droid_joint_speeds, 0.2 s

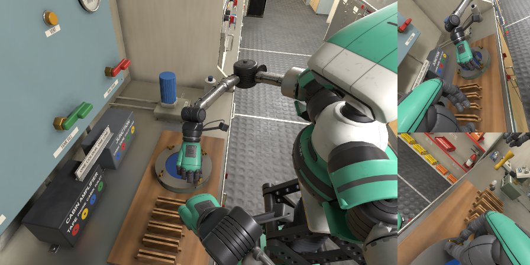R joints 83 39 -85 104 100 -57 -35, 427 6 58, 1 0 -100, -7 100 0, 0, tips 39 39 123, 22 58 126, 6 43 74, -10 40 66, -21 39 59. L joints 83 93 -59 127 118 -71 -28, 364 254 220, 0 0 -100, -46 89 0, 25, tips 15 -27 124, 23 -67 126, 6 -68 125, -10 -40 66, -22 -39 59. Torso joints 258. Base. Camera 366 493 722, 8 -73 -68, -99 -14 4

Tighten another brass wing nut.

[0.03, 0.14, -0.07, 0.23, -0.39, 0.22, 0.78, 1.00, -0.004, -0.053, 0.017, 0.000, 0.000, 0.000, 0.000, 0.000, 0.000, 0.000, 0.000, 0.000, 0.000, 0.000, 0.000, 0.00, 0.00, 0.00, 0.00, 0.00, 0.00, 0.00, 0.74, 0.000, 0.000, 0.000, 0.000, 0.000, 0.000, 0.000, 0.000, 0.000, 0.000, 0.000, 0.000, 0.000, 0.000, 0.000, 0.000, 0.000, 0.000, 0.00]
